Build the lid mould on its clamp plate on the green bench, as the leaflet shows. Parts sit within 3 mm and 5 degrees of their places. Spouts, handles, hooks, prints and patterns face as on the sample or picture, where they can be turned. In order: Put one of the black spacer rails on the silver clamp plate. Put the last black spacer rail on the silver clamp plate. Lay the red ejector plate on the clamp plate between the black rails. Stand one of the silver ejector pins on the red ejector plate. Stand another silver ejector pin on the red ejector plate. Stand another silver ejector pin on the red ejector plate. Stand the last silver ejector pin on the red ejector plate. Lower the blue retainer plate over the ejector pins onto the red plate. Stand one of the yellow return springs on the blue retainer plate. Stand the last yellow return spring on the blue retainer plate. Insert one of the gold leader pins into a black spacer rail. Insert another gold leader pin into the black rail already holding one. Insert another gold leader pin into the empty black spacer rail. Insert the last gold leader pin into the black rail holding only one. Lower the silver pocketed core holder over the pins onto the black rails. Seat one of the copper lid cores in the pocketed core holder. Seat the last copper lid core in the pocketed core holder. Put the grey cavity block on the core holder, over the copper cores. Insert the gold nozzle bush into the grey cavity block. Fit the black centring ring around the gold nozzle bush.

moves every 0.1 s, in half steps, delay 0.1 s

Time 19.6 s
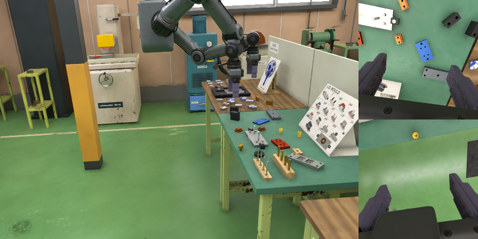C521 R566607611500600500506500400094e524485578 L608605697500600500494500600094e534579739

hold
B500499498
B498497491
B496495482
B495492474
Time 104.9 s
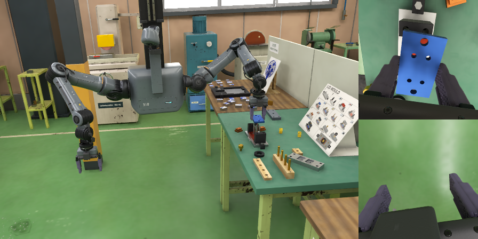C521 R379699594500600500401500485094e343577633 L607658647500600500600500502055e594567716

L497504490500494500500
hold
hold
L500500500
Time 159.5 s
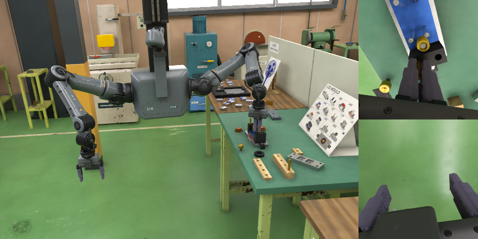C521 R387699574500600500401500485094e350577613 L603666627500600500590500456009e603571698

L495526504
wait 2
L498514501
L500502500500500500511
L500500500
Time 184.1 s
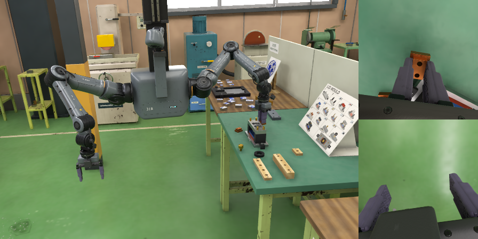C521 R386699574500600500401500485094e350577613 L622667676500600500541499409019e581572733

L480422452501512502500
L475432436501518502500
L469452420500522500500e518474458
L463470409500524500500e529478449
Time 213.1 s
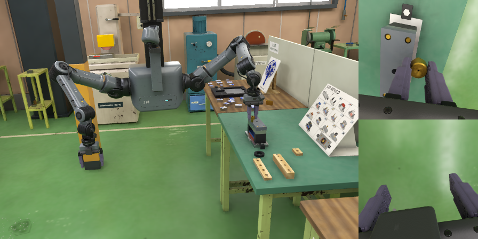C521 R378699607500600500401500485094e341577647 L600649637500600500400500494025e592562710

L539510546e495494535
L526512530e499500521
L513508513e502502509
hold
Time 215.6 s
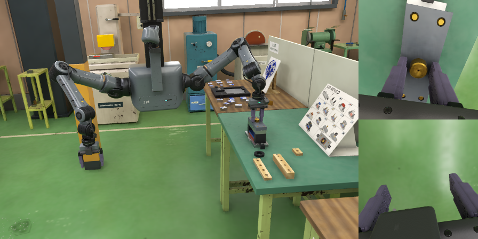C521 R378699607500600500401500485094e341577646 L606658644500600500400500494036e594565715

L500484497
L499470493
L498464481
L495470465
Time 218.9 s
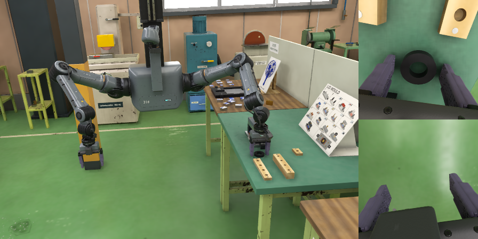C521 R378699607500600500401500485094e341577646 L600686598500600500400500494070e587580664

hold
L500500500500500500460
L500500500500500500490
L500500500500500500490
L500498500500500500490
L500482500
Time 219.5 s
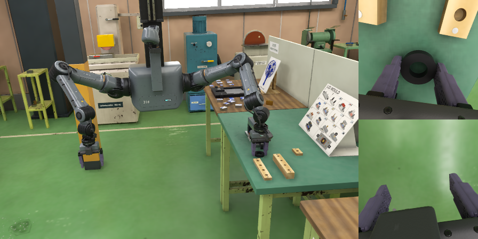C521 R378699607500600500401500485094e341577646 L600686598500600500400500494051e587580664

L500462500
L501440502
L503426508
L505418522
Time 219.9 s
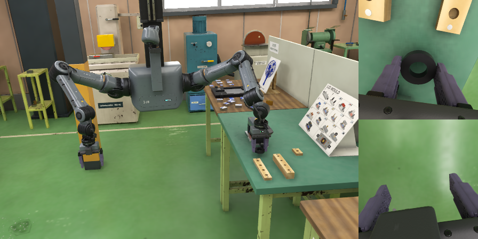C521 R378699607500600500401500485094e341577646 L600674598500600500400500494051e586573668

L505418542
L508422565
L512432582e521472588
L514446591
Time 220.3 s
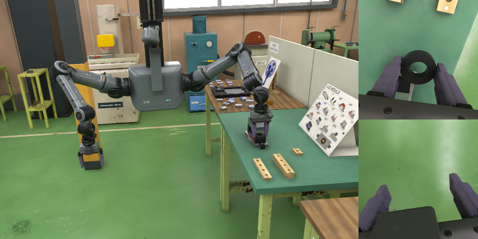C521 R378699607500600500401500485094e341577646 L601659609500600499400500494051e589565684

L513458594
L513472594
L514486591e511496588
L512498585e501492578
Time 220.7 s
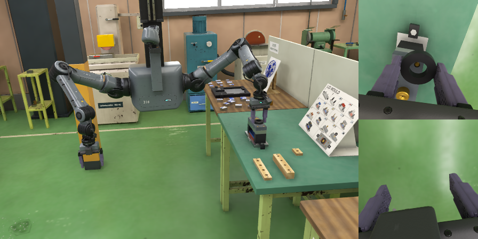C521 R378699607500600500401500485094e341577646 L604651629500600499400500494051e593564705

L512504572e500498567
L508508552e502506547
L504508530e504506527
L503504513e502502512
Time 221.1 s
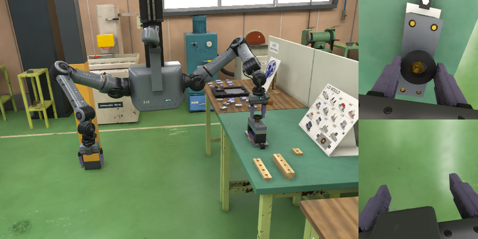C521 R378699607500600500401500485094e341577647 L606652643500600500400500494051e593564716

hold
hold
hold
L500504500
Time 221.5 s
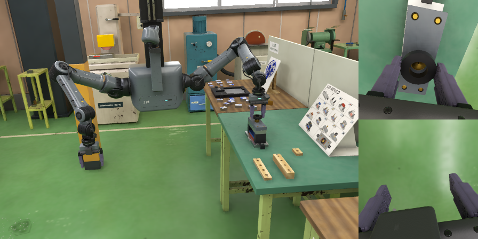C521 R378699607500600500401500485094e341577646 L606652644500600500400500494051e593564716

L502510499
L502512499
L500512500
L500514500
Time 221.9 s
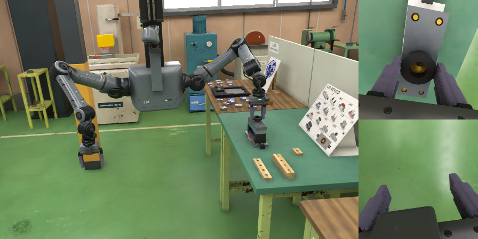C521 R378699607500600500401500485094e341577646 L607655644500600500400500494051e594565716

L500518500
L500514500
L500510500
hold
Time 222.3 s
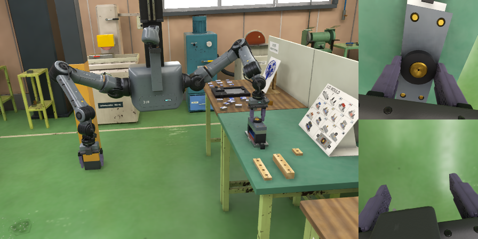C521 R378699607500600500401500485094e341577646 L607658644500600500400500494051e595567715

hold
L500502500500500500511
hold
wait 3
L500500500
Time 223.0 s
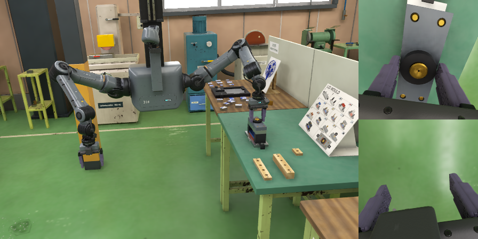C521 R378699607500600500401500485094e341577646 L607658644500600500400500494062e595567715

L500496500
L497482500
L490466497
L470458498
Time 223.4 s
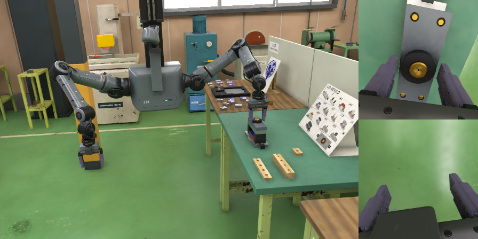C521 R378699607500600500401500485094e341577646 L606656644500600500400500494062e594565716

L450456499500500500532
L433458497e476470509
L425464496e475468504
L425470496
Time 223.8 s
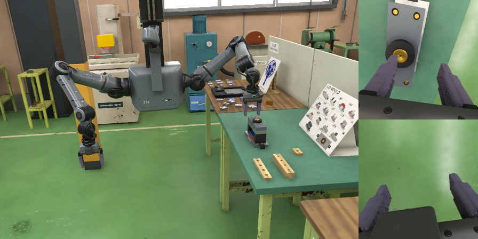C521 R378699607500600500401500485094e341577646 L592645644501600500400501494072e589559717

L428474496
L443482496
L463488499
L483494498
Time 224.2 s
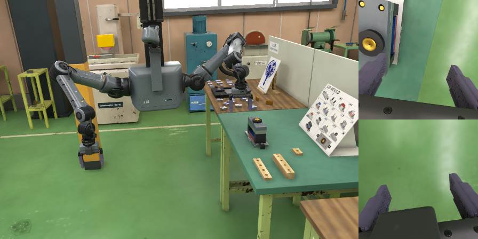C521 R378699607500600500401500485094e341577646 L580641643501600500400501494094e587556717

hold
L500500500
hold
hold
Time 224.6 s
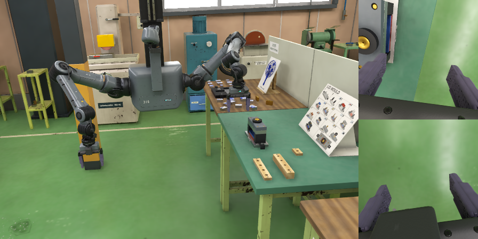C521 R378699607500600500401500485094e341577646 L579641643500600500400500494094e587556717

hold
hold
hold
hold
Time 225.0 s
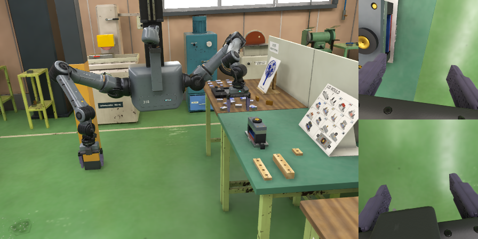C521 R378699607500600500401500485094e341577646 L579641643500600500400500494094e587556717

hold
hold
hold
hold
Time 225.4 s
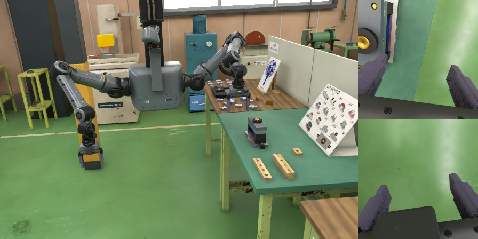C521 R378699607500600500401500485094e341577646 L579641643500600500400500494094e587556717

done
